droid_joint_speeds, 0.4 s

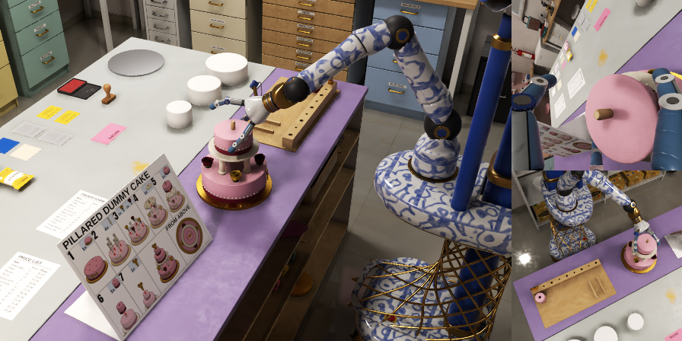R joints -12 27 29 99 91 -24 89, 640 319 240, 78 25 -57, -54 -19 -82, 142, tips 0 -72 147, 79 46 142, -79 45 142. Torso joints 498. Base. Camera -163 1659 1245, 37 -71 -60, -88 -47 0

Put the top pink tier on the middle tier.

[0.06, -0.10, 0.07, 0.00, 0.25, -0.02, -0.24, 0.00, 0.000, 0.000, 0.000, 0.000, 0.000, 0.000, 0.000, 0.000, 0.000, 0.000, 0.000, 0.000, 0.000]
